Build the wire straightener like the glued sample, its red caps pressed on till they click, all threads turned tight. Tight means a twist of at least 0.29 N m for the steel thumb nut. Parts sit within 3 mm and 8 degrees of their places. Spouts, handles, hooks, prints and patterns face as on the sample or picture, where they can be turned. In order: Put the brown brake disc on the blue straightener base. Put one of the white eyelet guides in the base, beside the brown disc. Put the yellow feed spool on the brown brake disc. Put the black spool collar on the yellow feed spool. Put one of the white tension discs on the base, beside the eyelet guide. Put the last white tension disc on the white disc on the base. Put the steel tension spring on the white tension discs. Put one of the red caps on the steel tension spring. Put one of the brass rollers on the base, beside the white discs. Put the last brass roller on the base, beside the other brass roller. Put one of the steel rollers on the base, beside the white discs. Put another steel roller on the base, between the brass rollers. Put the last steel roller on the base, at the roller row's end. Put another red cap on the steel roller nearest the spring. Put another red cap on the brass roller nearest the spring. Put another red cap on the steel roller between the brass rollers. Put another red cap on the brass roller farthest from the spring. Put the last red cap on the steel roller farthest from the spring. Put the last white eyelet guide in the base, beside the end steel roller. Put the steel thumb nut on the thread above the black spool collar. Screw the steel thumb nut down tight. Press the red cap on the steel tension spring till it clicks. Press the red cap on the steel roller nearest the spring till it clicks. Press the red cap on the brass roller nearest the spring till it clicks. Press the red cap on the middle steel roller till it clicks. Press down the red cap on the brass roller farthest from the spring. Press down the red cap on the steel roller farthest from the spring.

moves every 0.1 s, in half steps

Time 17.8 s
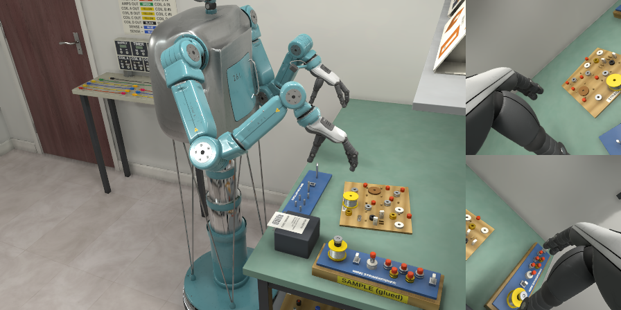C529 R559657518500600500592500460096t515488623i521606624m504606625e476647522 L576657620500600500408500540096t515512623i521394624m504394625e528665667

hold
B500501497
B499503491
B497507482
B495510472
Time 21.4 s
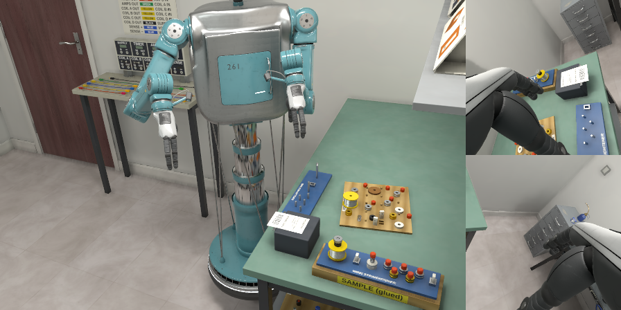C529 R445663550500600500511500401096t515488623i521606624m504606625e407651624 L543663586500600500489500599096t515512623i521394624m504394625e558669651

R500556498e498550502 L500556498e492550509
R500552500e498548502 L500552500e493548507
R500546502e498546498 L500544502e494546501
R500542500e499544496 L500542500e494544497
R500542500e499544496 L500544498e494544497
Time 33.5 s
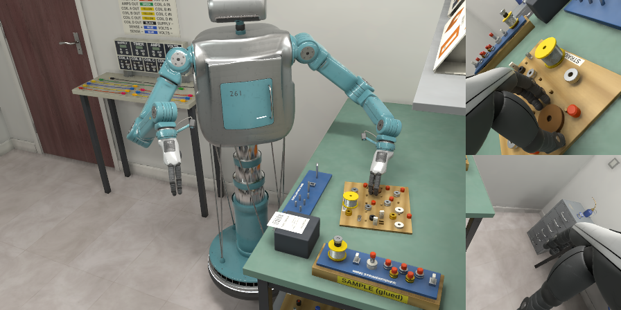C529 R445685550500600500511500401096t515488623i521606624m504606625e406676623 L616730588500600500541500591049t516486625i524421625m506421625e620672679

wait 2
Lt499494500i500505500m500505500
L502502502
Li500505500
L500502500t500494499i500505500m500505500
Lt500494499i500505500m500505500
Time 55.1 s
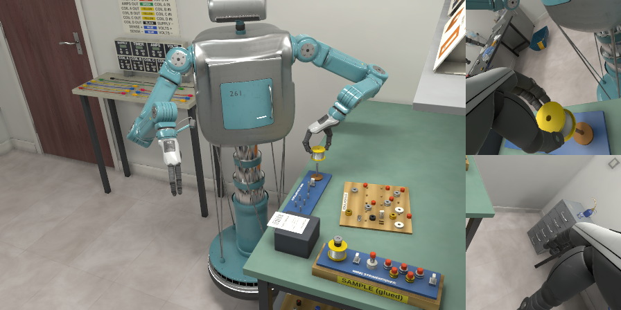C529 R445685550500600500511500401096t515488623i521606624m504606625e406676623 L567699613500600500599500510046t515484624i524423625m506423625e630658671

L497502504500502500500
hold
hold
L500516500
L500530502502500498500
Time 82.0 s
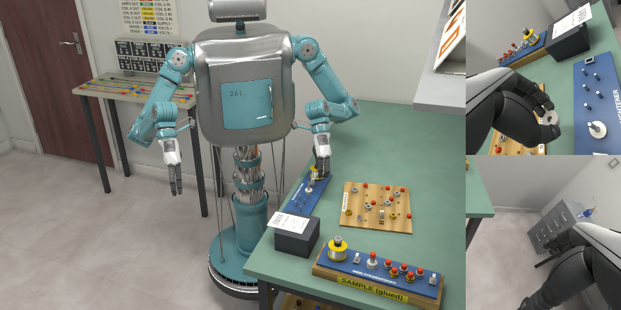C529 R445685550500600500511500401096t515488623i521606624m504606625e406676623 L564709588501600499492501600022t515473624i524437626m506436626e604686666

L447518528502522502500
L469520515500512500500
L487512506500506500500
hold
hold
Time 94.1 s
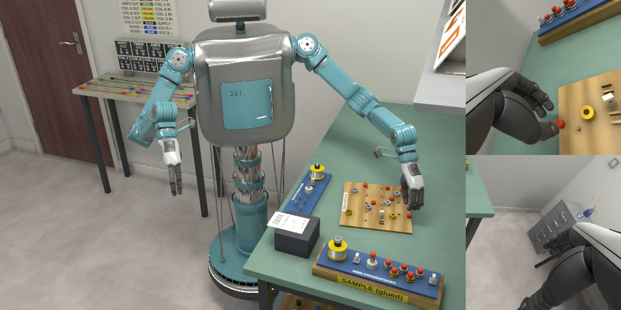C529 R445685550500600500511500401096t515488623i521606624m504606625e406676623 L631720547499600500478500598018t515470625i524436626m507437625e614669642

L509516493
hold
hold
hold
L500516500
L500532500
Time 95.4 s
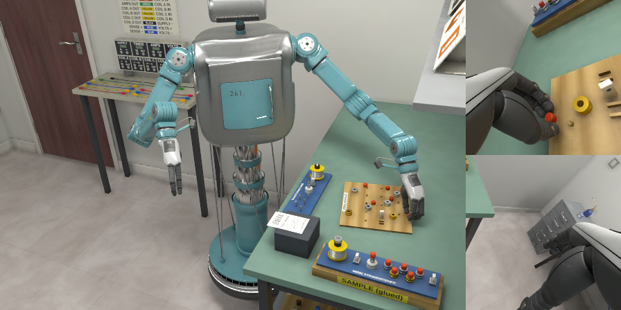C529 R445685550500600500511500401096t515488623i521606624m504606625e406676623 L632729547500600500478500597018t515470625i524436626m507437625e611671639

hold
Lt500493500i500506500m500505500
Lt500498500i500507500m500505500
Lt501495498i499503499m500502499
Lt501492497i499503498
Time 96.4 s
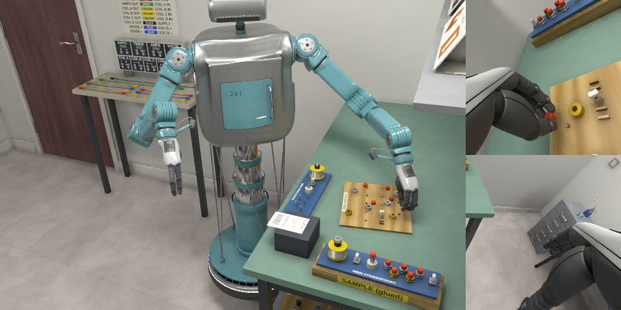C529 R445685550500600500511500401096t515488623i521606624m504606625e406676623 L625721551500600500483500599007t515463624i524441626m506441625e614671646

L405476557500526500500
L401482558502530502500
L401482558502532502500
L403482559502532502500
L401484558500534502500
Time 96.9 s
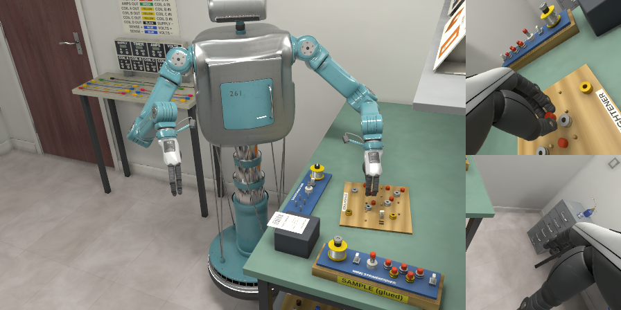C529 R445685550500600500511500401096t515488623i521606624m504606625e406676623 L600715566500600500509500600007t515464624i524441626m506441625e618673660

L401484558500534500500
L401484558502534500500
L403484559502532502500
L403484557502530502500
L403486557502528500500t500495499
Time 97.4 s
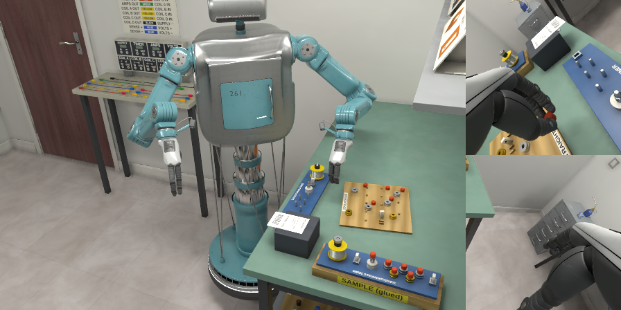C529 R445685550500600500511500401096t515488623i521606624m504606625e406676623 L575711581500600500537500593007t515464624i524441626m506441625e619674666

L405492557500528500500
L419504549500522502500
L441518535502514502500
L466522519502508500500
hold
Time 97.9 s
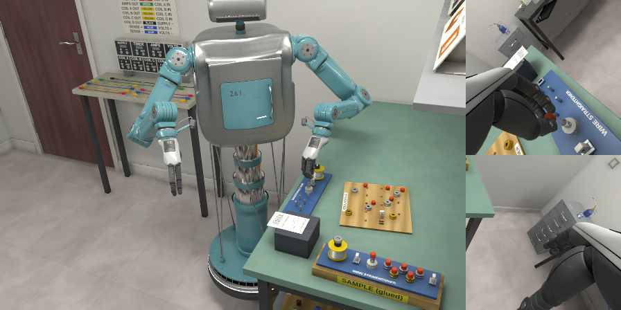C529 R445685550500600500511500401096t515488623i521606624m504606625e406676623 L556713592500600500552500585008t514464625i524442626m506441625e615678667

L498504502
hold
hold
L502512500
L502524500
L500528502
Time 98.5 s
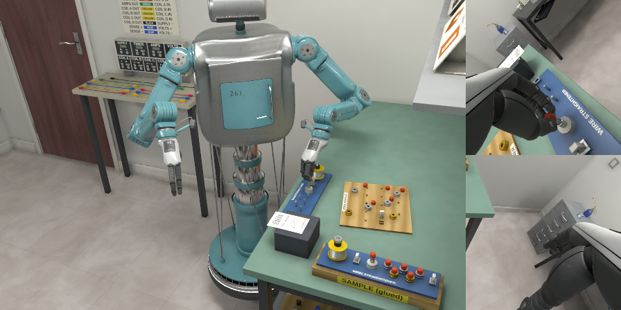C529 R445685550500600500511500401096t515488623i521606624m504606625e406676623 L556716592500600500553500585008t514464625i524442626m506441625e614678668

L500522502
L500512500
hold
hold
hold
Lt500497499i499502499m500501499
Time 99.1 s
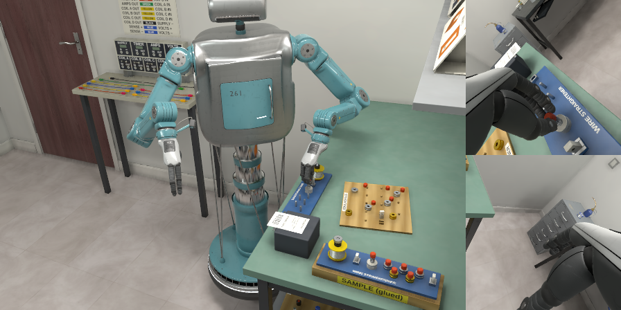C529 R445685550500600500511500401096t515488623i521606624m504606625e406676623 L556719592500600500553500585007t514464625i524442626m506441625e614679668

L500502500t500501500i500501500m500501500
Li500499500m500499500
Lt500502500i500498500m500498500
Lt500502500i500497500m500497500
Lt500503500i500497500m500497500
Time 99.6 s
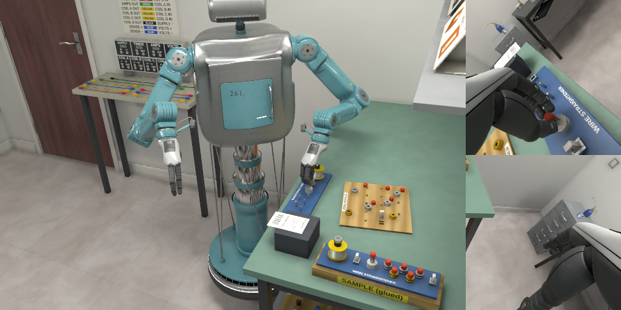C529 R445685550500600500511500401096t515488623i521606624m504606625e406676623 L556719592500600500553500585013t514466625i524439626m506438625e613679669

Lt500504500i500497500m500497500
Lt501503500i500499500m500499500
L502488498t501504500i500497500m500497500
L505468495t501505500i500495500m500496500
L516458476500494500500
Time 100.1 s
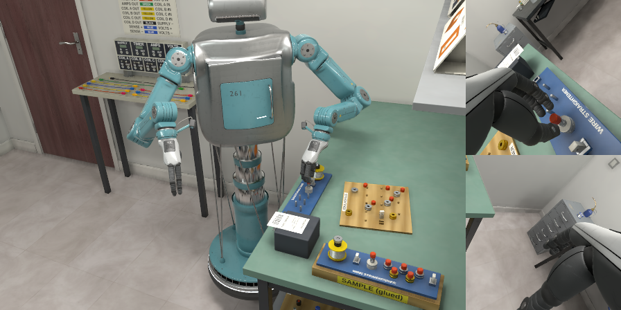C529 R445685550500600500511500401096t515488623i521606624m504606625e406676623 L557715591500600500552500585024t515472625i524434626m506434625e614678668

L539468450500486500500
L555486428500478500500
L562500419500474500500
L563508417500474500500
L565512418498472500500
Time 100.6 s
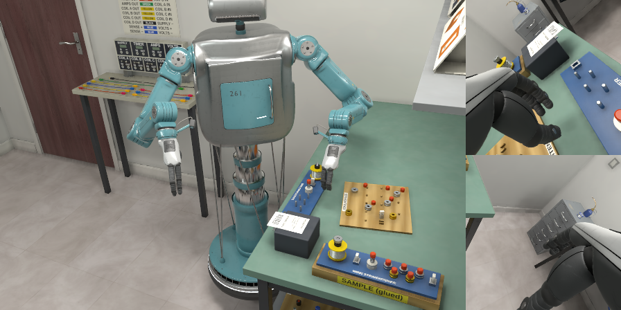C529 R445685550500600500511500401096t515488623i521606624m504606625e406676623 L572713572500600501534499594027t515474625i524432626m506433625e613677658

L562518419498472500500
L559526425498476500500
L549534439498482500500
L531538461498488498500
L515532480500492498500
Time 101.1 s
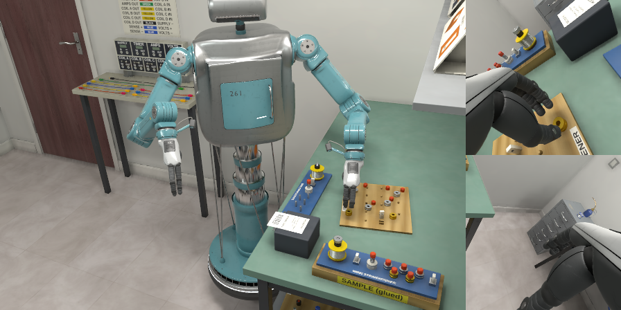C529 R445685550500600500511500401096t515488623i521606624m504606625e406676623 L584721557500600500517500599027t515474625i524432626m506433625e609678650

L505516493
L500504498
hold
hold
L500516500
L500532500
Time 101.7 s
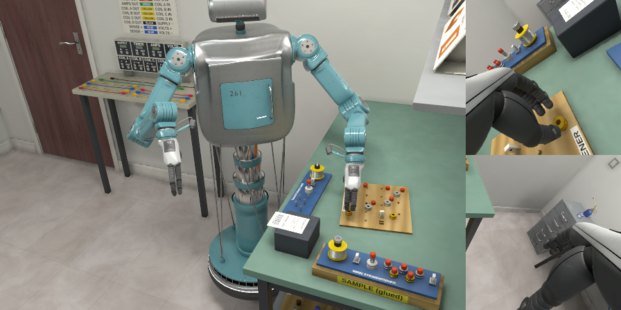C529 R445685550500600500511500401096t515488623i521606624m504606625e406676623 L584723556500600500516500599027t515474625i524432626m506433625e608679649

L500538500
L500530500
L500518500
L500508502
hold
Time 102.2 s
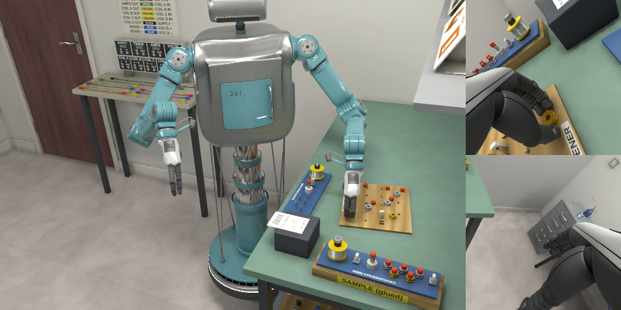C529 R445685550500600500511500401096t515488623i521606624m504606625e406676623 L584729556500600500516500599027t515474625i524432626m506433625e606680650

L500500500
hold
Lt500492500i500507500m500505500
hold
Lt500493500i500507500m500505500
Lt500498499i500505499
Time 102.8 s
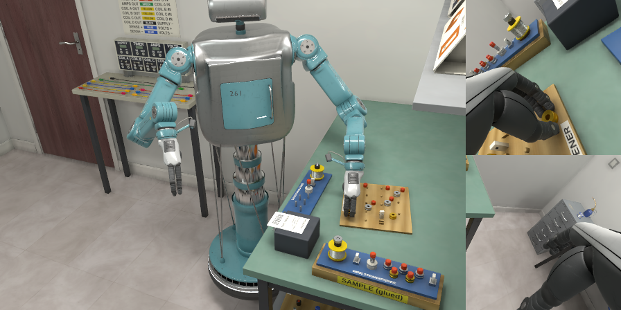C529 R445685550500600500511500401096t515488623i521606624m504606625e406676623 L584729556500600500516500599017t515469625i525438626m506437626e606680650

Lt501494498i499504499m500502499
Lt501490497i499505498m500503498
Lt501488497m500504498
Li499505498
L498488502
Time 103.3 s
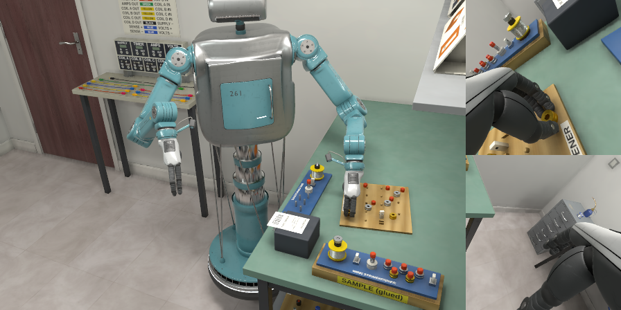C529 R445685550500600500511500401096t515488623i521606624m504606625e406676623 L584729556500600500516500599015t515468625i525438626m506437625e606680650

L493470505500502500500
L477456514500506500500
L450454530500510500500
L430462543500514500500
L421470550500516500500
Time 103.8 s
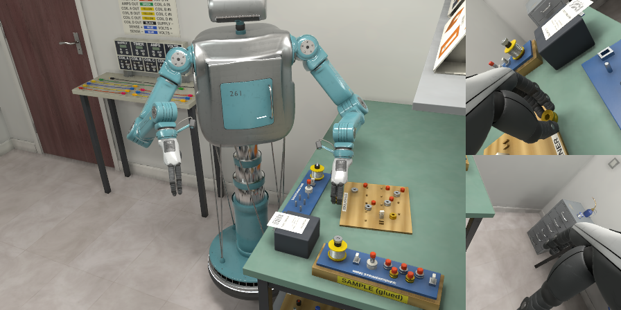C529 R445685550500600500511500401096t515488623i521606624m504606625e406676623 L573719563500600500524500597015t515468625i524438626m506437625e607680652

L416476553500518500500
L416480553500518502500
L416484551500518502500
L419490549502516500500
L430502543502514500500
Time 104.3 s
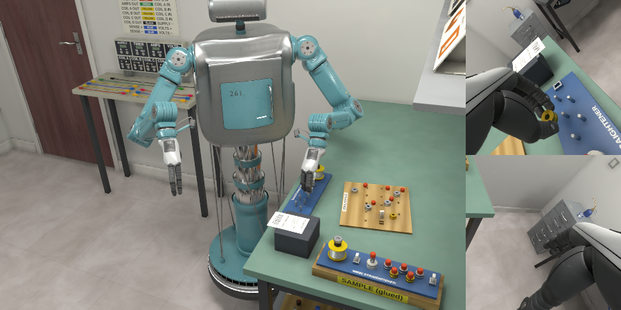C529 R445685550500600500511500401096t515488623i521606624m504606625e406676623 L551715576500600500538500592015t515468625i524438626m506437625e604684655

L452516531
L475520516500504500500
L489510506
hold
hold
hold
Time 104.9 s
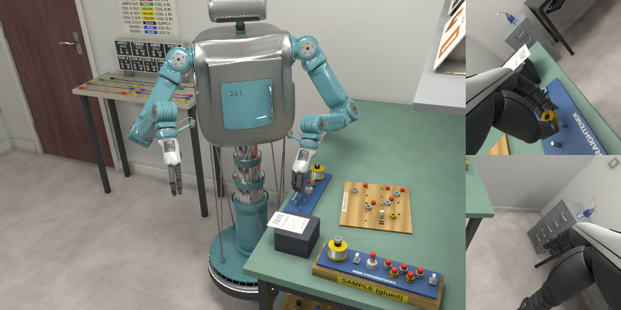C529 R445685550500600500511500401096t515488623i521606624m504606625e406676623 L546718580500600500541500591015t515468625i524438626m506437625e601686656

L502516500
L502532500
L500534502
L500526500
L500528500
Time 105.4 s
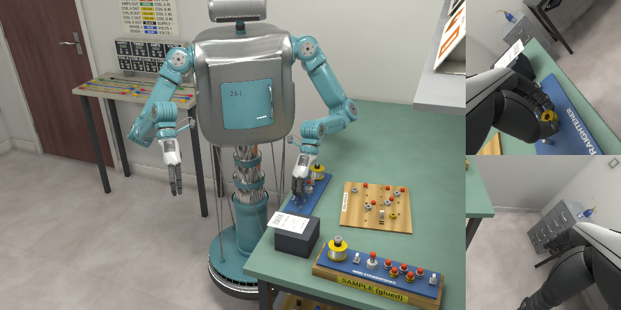C529 R445685550500600500511500401096t515488623i521606624m504606625e406676623 L546724580500600500541500591015t515468625i524438626m506437625e600687658

L500530500
L500522500
hold
L500500500
hold
hold
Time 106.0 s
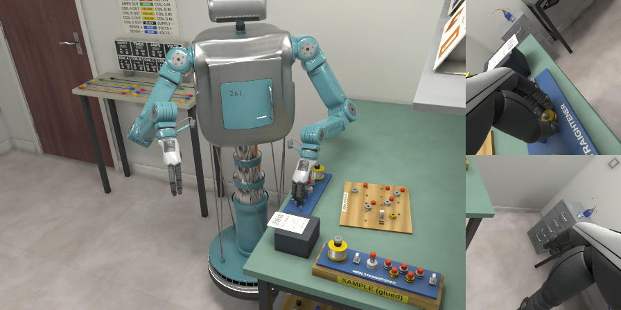C529 R445685550500600500511500401096t515488623i521606624m504606625e406676623 L546728580500600500541500591015t515468625i524438626m506437625e600687659

L500500500t500495498i499503499m500502499
L500502500t501500500i500501500m500501500
Lt500501500i500499500m500499500
Lt500501500i500498500m500498500
Lt500502500i500497500m500497500
Lt500503500i500497500m500497500
Lt500504500i500497500m500497500
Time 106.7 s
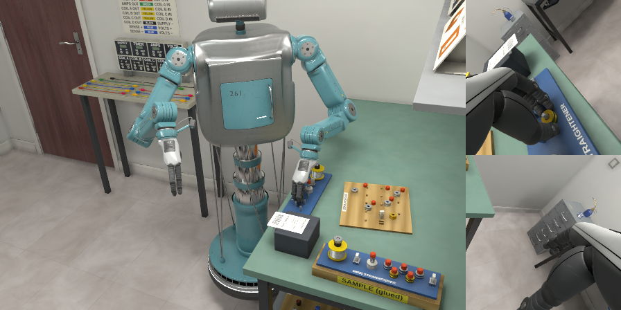C529 R445685550500600500511500401096t515488623i521606624m504606625e406676623 L546728580500600500541500591021t515471625i525435626m506434625e600687659

Lm500499500
L500486500i499498500m500499500
L502464500
L518448491500498500500
L546444479500492500500
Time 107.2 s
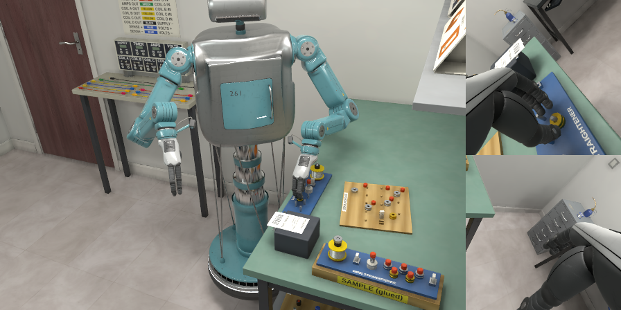C529 R445685550500600500511500401096t515488623i521606624m504606625e406676623 L548722579500600500541500591026t515474625i524432626m506432625e601686658

L572454467500486500500
L588474460500482500500
L596490457502480500500
L599498456500478500500
L599500456500478500500
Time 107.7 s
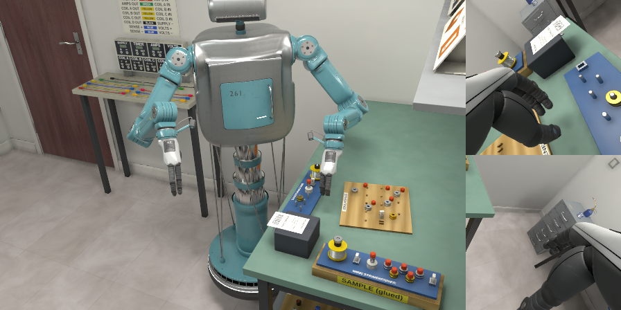C529 R445685550500600500511500401096t515488623i521606624m504606625e406676623 L570716569500600500525500597026t515474625i524432626m506432625e609680656

L599502456500478500500
L599502456500478500500
L598502458500478498500
L598500458498478498500
L598502458498478500500
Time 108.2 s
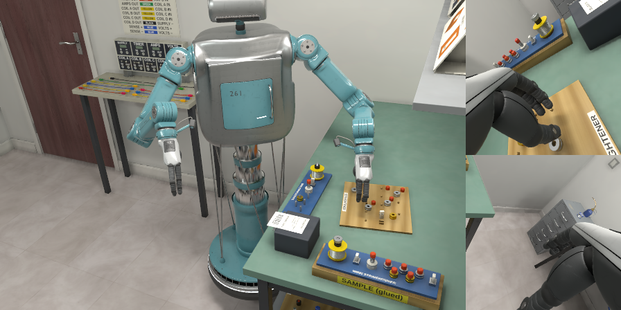C529 R445685550500600500511500401096t515488623i521606624m504606625e406676623 L596716558500600500506500600026t515474625i524432626m506432625e613675652

L596506457498480500500
L594510457500482500500
L577518464500486498500
L553528476498490498500
L526528488498494498500
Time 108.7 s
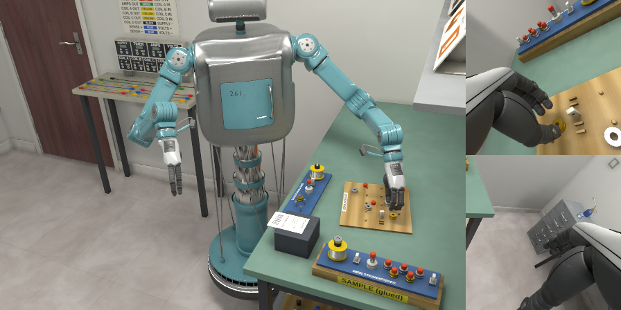C529 R445685550500600500511500401096t515488623i521606624m504606625e406676623 L617720548500600500491500600026t515474625i524432626m506432625e613672644

L511516496
hold
L500500500500500500500
hold
L500502500
L498516500
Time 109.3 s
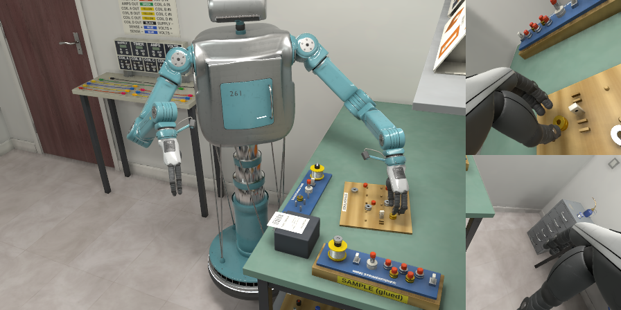C529 R445685550500600500511500401096t515488623i521606624m504606625e406676623 L619722548500600500490500600026t515474625i524432626m506432625e612672644

L498530500
L500536500
L500532500
L500520500
hold
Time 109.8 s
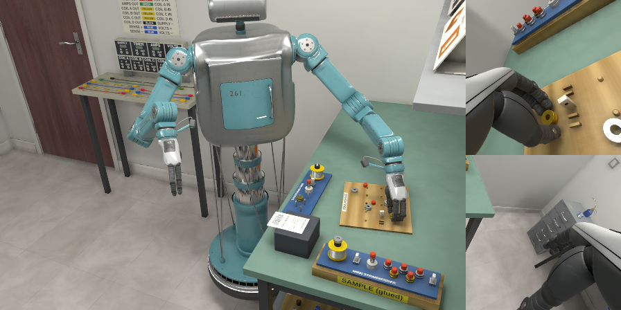C529 R445685550500600500511500401096t515488623i521606624m504606625e406676623 L619729548500600500490500600026t515474625i524432626m506432625e610674643

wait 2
Lt500494500i500506500m500505500
hold
Lt500494500i500507500m500505500
Lt500494500i500507500m500505500
Lt500498499i500502499m500501499
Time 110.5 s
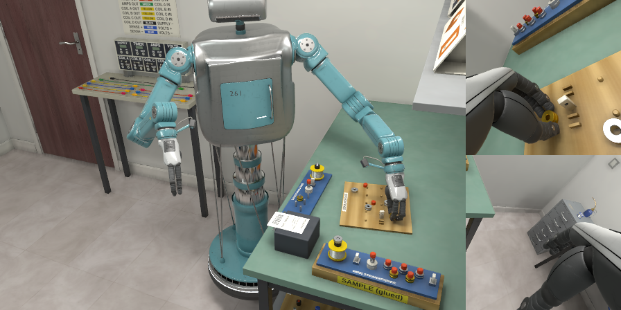C529 R445685550500600500511500401096t515488623i521606624m504606625e406676623 L619729548500600500490500600016t515469625i524438626m506437626e610674643

Lt500494498i500503499m500502499
Lt501490497i499504498m500503498
Lt501489496i499505498
L500486500t501489497i499506498m500505498
L500464500
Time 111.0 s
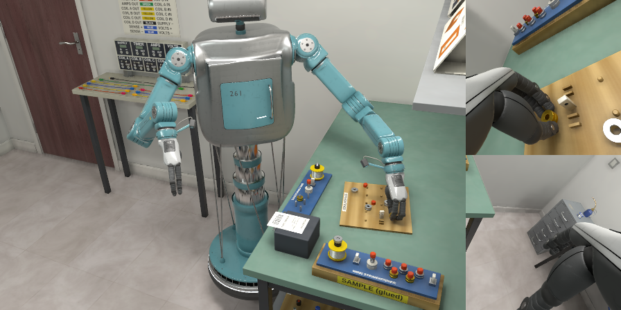C529 R445685550500600500511500401096t515488623i521606624m504606625e406676623 L619729548500600500490500600015t515468624i524438626m506437625e610674643

L489440504500504500500
L470424509500512500500
L442432517500522500500
L419456525500530500500
L406482529502536500500
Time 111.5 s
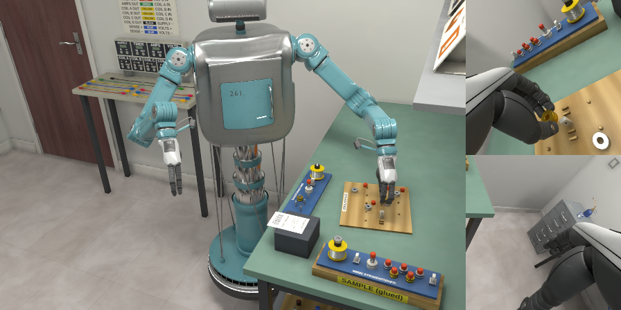C529 R445685550500600500511500401096t515488623i521606624m504606625e406676623 L608713551500600499504501600015t515468624i524439626m506438625e614672647

L404494529502538500500
L408500527500538500500
L410500528500538502500
L413500526502538502500t502490497
L413500526502538502500
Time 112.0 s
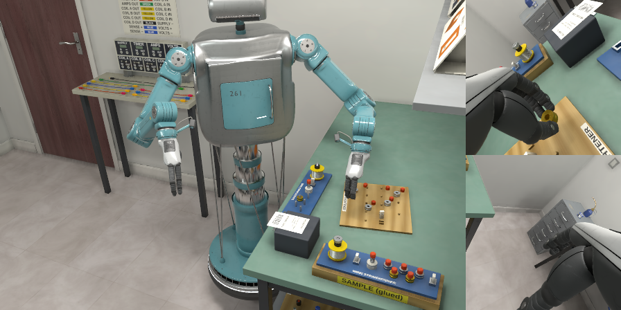C529 R445685550500600500511500401096t515488623i521606624m504606625e406676623 L584712558500600500538500593015t515468624i524439626m506438625e613674648

L413500524500536500500
L411498526500536500500
L411500526500538500500
L408500527500538502500
L404504529502536502500
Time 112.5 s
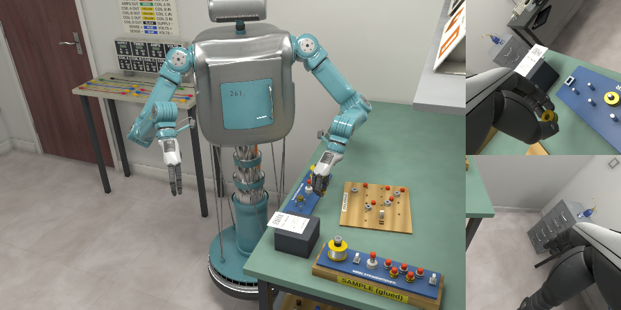C529 R445685550500600500511500401096t515488623i521606624m504606625e406676623 L560712565500600500566500575015t515468624i524439626m506438625e608676645

L404508529502534500500
L417518525500528500500
L442528517500520500500
L470528509500510500500
L489514504
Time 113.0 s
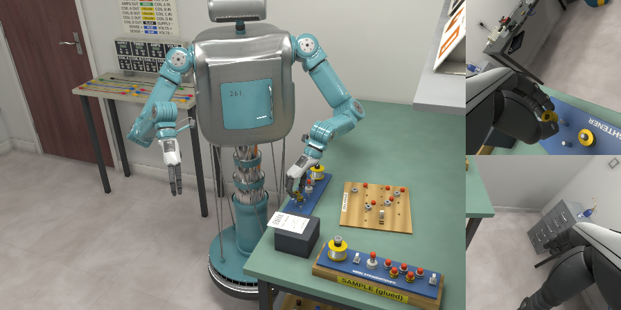C529 R445685550500600500511500401096t515488623i521606624m504606625e406676623 L542717570501600500581500559015t515468624i524439626m506438625e601680641

L498504502500500502500
hold
hold
hold
hold
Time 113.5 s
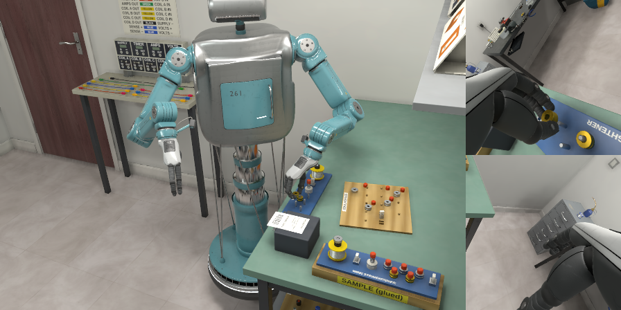C529 R445685550500600500511500401096t515488623i521606624m504606625e406676623 L542718570500600500581500558015t515468624i524439626m506438625e601680642

L500516500
L500530500
L500532500
L500526500
L500528500
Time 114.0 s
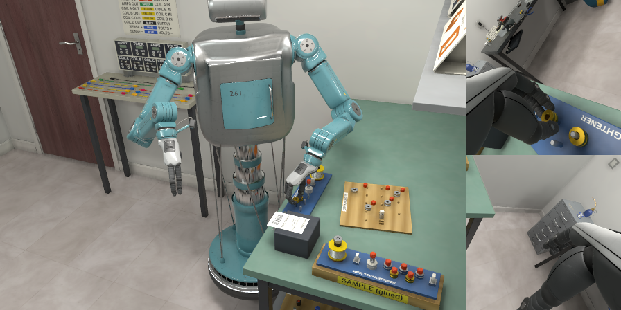C529 R445685550500600500511500401096t515488623i521606624m504606625e406676623 L542725570500600500581500559015t515468624i524439626m506438625e600681643

L500532500
L500522500
Lt503490497i498507498
hold
hold
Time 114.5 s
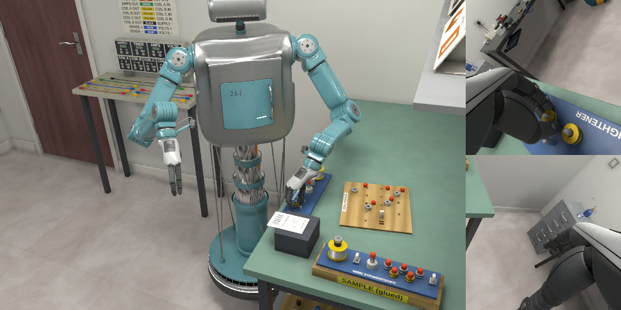C529 R445685550500600500511500401096t515488623i521606624m504606625e406676623 L542728570500600500581500559015t516468624i524438626m506438625e599682644

L500500500t500495499i500504499m500502499
L500502500t499500500i501500500m500499500
Lt499501500i500499500
Lt500501500i500498500m500498500
Lt500502500i500498500m500498500
Lt500502500i500497500m500497500
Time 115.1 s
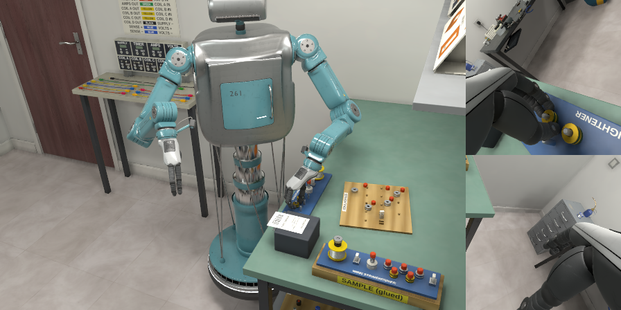C529 R445685550500600500511500401096t515488623i521606624m504606625e406676623 L542728570500600500581500559020t516470625i525436626m506435625e599682644

Lt500503500
Li500497500
L500488500t500502500m500498500
L502466500i499498500
L518448499500494500500m500499500
L547442496500484500500
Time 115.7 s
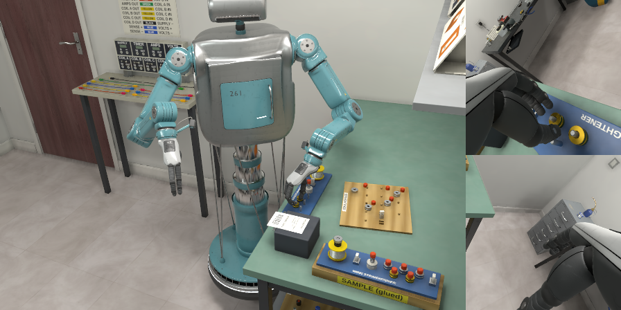C529 R445685550500600500511500401096t515488623i521606624m504606625e406676623 L543722570500600500580500560026t516473625i524432626m506432625e601681643

L574452494500474500500
L590472495500468500500
L594490495500464500500
L592500495500464500500
L588502494500464500500
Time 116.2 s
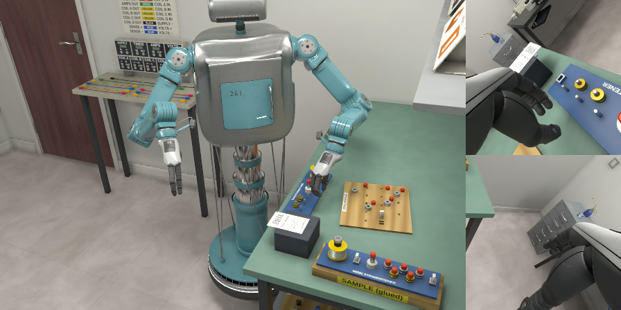C529 R445685550500600500511500401096t515488623i521606624m504606625e406676623 L565716569500600500560501580026t516473625i524432626m506432625e612676651

L588502494500464498500
L586502494502464498500
L584502494500464500500
L584500494500464500500
L586500496500464500500
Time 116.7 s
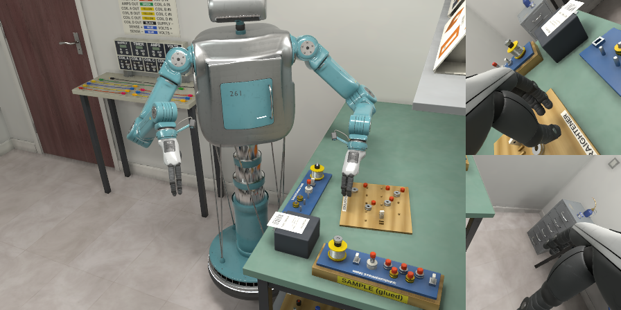C529 R445685550500600500511500401096t515488623i521606624m504606625e406676623 L588716568500600500531500595026t516473625i524432626m506432625e617673659

L588502494500464498500
L590502495500464498500
L592506493500464500500
L594512493500466500500
L582520495500472498500
